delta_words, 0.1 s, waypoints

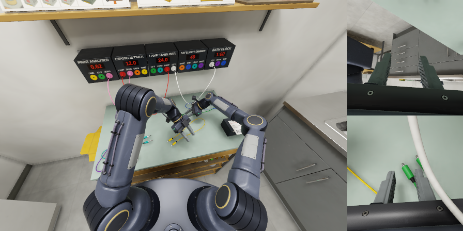R 100 684 580, -68 73 -2, 0 3 100, 30. L 98 603 343, 58 67 -47, 63 0 78, 43. Base. Head 0 50. Camera 740, 0 77 64, 100 0 0

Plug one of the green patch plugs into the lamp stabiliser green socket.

R left 8 down 1 away 36 tipaway 1 ccw 4 L right 14 down 11 near 6 tipnear 2 ccw 1 tipright 2 B501500500 E501499
